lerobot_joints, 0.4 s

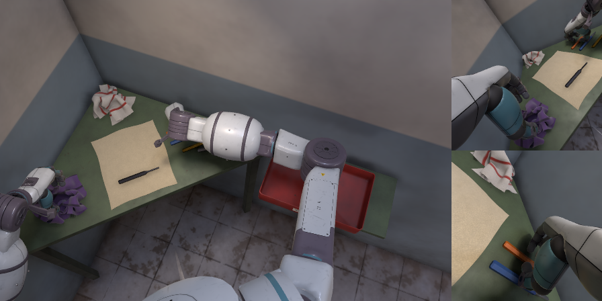R joints 90 42 -79 95 33 -72 55, 827 -205 6, 1 -21 -98, 100 2 1, 13, tips 24 35 133, 26 82 135, 9 54 92. L joints 56 41 -15 125 48 -95 19, 653 240 184, 0 0 -100, -94 34 0, 60, tips 21 -18 153, 30 -98 155, 6 -99 154. Torso joints 454. Base. Camera 111 -87 1286, 40 -16 -90, -38 -92 0
{"right_j1.pos": 89.7, "right_j2.pos": 42.0, "right_j3.pos": -78.7, "right_j4.pos": 95.0, "right_j5.pos": 32.7, "right_j6.pos": -71.6, "right_j7.pos": 54.5, "right_grip.pos": 11, "right_thumb_x.pos": 23.9, "right_thumb_y.pos": 34.7, "right_thumb_z.pos": 133.3, "right_index_x.pos": 25.9, "right_index_y.pos": 81.7, "right_index_z.pos": 135.4, "right_middle_x.pos": 8.6, "right_middle_y.pos": 53.8, "right_middle_z.pos": 92.4, "left_j1.pos": 55.5, "left_j2.pos": 41.3, "left_j3.pos": -15.1, "left_j4.pos": 124.6, "left_j5.pos": 48.2, "left_j6.pos": -95.5, "left_j7.pos": 18.6, "left_grip.pos": 50, "left_thumb_x.pos": 21.5, "left_thumb_y.pos": -18.1, "left_thumb_z.pos": 153.2, "left_index_x.pos": 29.6, "left_index_y.pos": -98.0, "left_index_z.pos": 154.5, "left_middle_x.pos": 6.0, "left_middle_y.pos": -98.7, "left_middle_z.pos": 154.5, "t1.pos": 453.7, "forward.pos": 0.0, "left.pos": 0.0, "turn_left.pos": 0.0}

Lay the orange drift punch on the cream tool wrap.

{"right_j1.pos": 89.3, "right_j2.pos": 41.4, "right_j3.pos": -78.8, "right_j4.pos": 93.6, "right_j5.pos": 32.3, "right_j6.pos": -70.7, "right_j7.pos": 54.3, "right_grip.pos": 10, "right_thumb_x.pos": 24.3, "right_thumb_y.pos": 34.4, "right_thumb_z.pos": 133.4, "right_index_x.pos": 25.9, "right_index_y.pos": 81.8, "right_index_z.pos": 135.3, "right_middle_x.pos": 8.6, "right_middle_y.pos": 54.1, "right_middle_z.pos": 91.9, "left_j1.pos": 55.7, "left_j2.pos": 41.2, "left_j3.pos": -15.3, "left_j4.pos": 124.5, "left_j5.pos": 48.2, "left_j6.pos": -95.5, "left_j7.pos": 18.5, "left_grip.pos": 50, "left_thumb_x.pos": 21.3, "left_thumb_y.pos": -18.8, "left_thumb_z.pos": 153.2, "left_index_x.pos": 29.6, "left_index_y.pos": -98.0, "left_index_z.pos": 154.5, "left_middle_x.pos": 6.0, "left_middle_y.pos": -98.9, "left_middle_z.pos": 154.4, "t1.pos": 453.5, "forward.pos": -0.1, "left.pos": 0.1, "turn_left.pos": 0.0}
